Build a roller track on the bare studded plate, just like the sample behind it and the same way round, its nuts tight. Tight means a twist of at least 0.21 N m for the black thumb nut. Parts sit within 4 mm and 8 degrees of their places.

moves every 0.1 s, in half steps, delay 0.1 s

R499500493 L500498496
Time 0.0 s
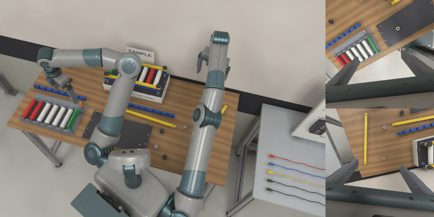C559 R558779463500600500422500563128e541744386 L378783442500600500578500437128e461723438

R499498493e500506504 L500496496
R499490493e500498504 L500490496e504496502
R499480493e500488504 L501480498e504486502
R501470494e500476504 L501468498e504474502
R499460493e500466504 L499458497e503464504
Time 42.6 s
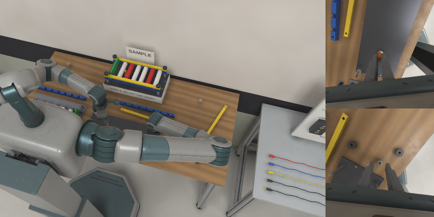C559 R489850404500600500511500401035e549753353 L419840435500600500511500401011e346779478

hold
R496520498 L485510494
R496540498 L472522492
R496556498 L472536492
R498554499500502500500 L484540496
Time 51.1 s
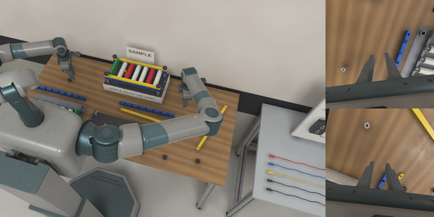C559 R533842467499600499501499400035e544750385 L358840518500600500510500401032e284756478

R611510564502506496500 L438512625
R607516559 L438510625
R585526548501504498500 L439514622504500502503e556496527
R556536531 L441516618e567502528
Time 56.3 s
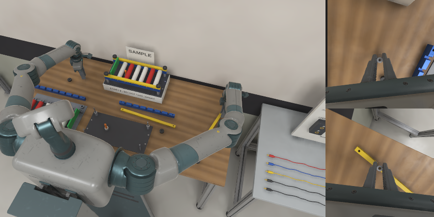C559 R591854450499600501497500400017e566758373 L373857526500600500510500401017e335763453

B487472500
R493496501499500497500 B493485500
hold
hold
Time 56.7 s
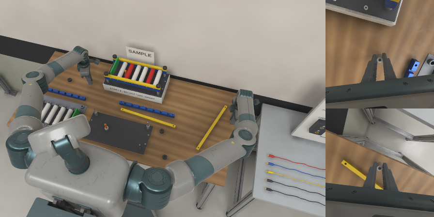C559 R601854441499600501497501400017e576758364 L383857516500600500510500401017e346763444

R496494500
hold
hold
hold
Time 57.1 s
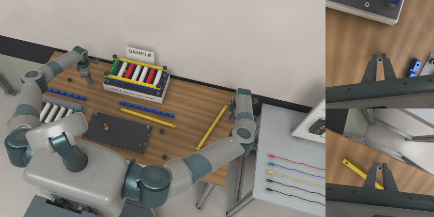C559 R600854442500600500497500400017e576758364 L382858517500600500510500401017e345763444

hold
hold
R493496496 L498498495
R476492490 L501492476
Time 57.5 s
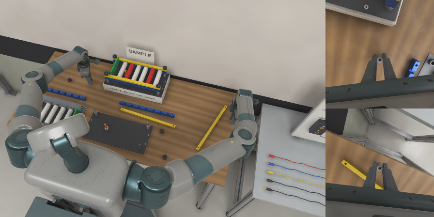C559 R601854441500600500497500400017e576758364 L383857516500600500510500401017e345763444

R453488482 L502482452
R422482473 L505472420
R397476465 L506464397
R381472461 L508460380
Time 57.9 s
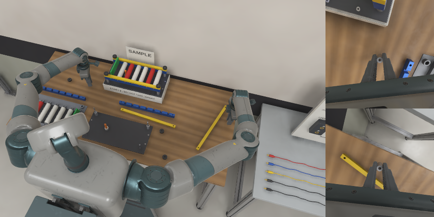C559 R594853440501600500497500400017e579757359 L383855510500600501510501401017e337762442

R374472457 L509458374e420478468
R373474459e512488481 L510458372
R371476458 L510458372
R373474459 L510458372
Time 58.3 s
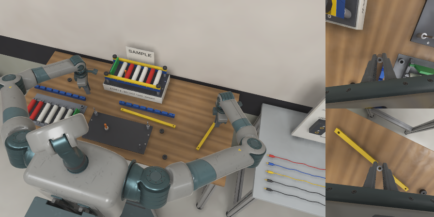C559 R574849433501600501497501400017e583754352 L384849490500600501510501401017e322758435

R371474458 L511458370
R372474456 L510458372
R371474458 L511458370
R373474459e486506527 L510460372
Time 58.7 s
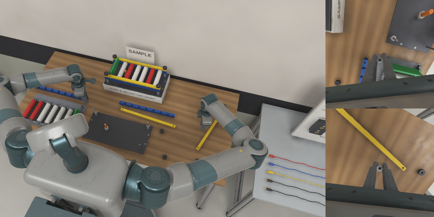C559 R552844427501600501497501400017e584754350 L386842468500600501510501401017e311755430

R373474459e482506536 L511460370
R373474459e479506541 L511460370
R374474457 L510460372
R373474459 L511464375
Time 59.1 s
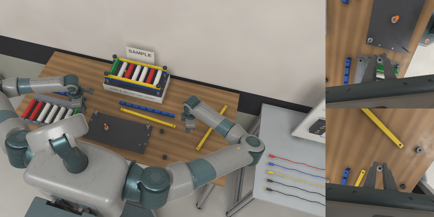C559 R530840420501600501497501400017e582755355 L387835447500600501510501401017e305754425

R374474457 L510472384e498498499
R373474459 L508498414e504510500
R374474460 L505520446e506514501
R374476460 L502526474e505518498
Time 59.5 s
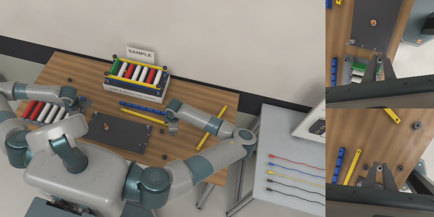C559 R508836414501600501497501400017e576757364 L388830427500600501510501401017e304753424

R373476459
R374474457
R374474457
R379478460 L501498498
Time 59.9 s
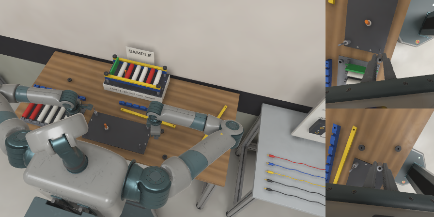C559 R486832407501600501497501400017e565762377 L389834424500600500510500401017e304756424

R387488462
R417510473
R449528481
R480528490499500502500
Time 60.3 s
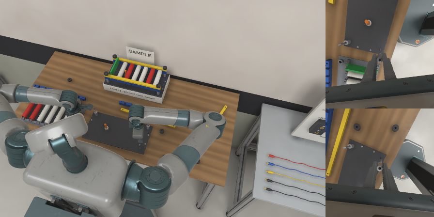C559 R467830402501600500497501400017e550767389 L388834425500600500510500401017e304756424

hold
R501502498
hold
hold
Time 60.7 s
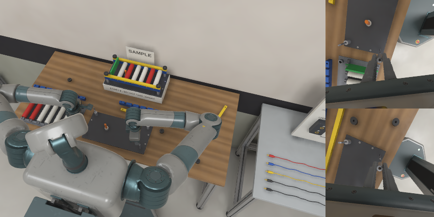C559 R464833401500600500497500400017e548770389 L389834424500600500510500401017e304756424

hold
hold
R504500497 L504498497
R506500497
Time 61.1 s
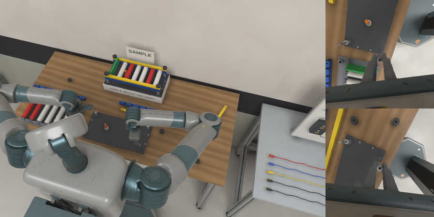C559 R464833401500600500497500400017e548769389 L389834425500600500510500401017e304756424

L504498497
hold
hold
R508506497 L497504496
R515512497 L493512496
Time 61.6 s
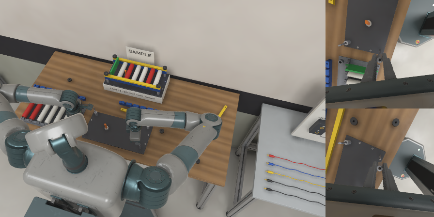C559 R464834401500600500497500400017e548769389 L389834425500600500510500401017e305756424

R515520497 L491518495
R511522497 L496520495
R504522497 L500522496
R501522498 L501524498
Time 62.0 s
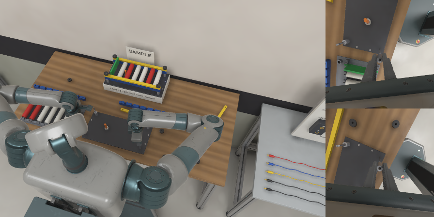C559 R466836401500600500497500400017e550771387 L388836424500600500510500401017e304757423

R500534500 L501536498
R501550498 L502550496
R501574498 L502572496
R502588496 L501586498
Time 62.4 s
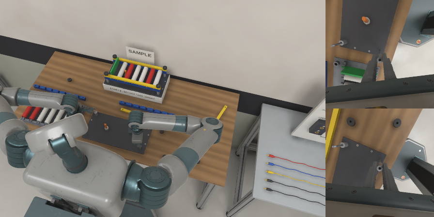C559 R466842401500600500497500400017e550774385 L388843424500600500510500401017e304760422

R501584498 L501584498
R501568498 L501568498
R501540498 L502540496
hold
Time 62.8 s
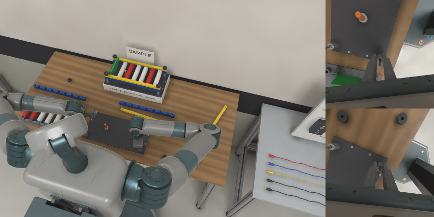C559 R467856401500600500497500400017e548781381 L388857424500600499510499401017e306766421

hold
L501498498
hold
R501498498500500500515 L501498498500500500515
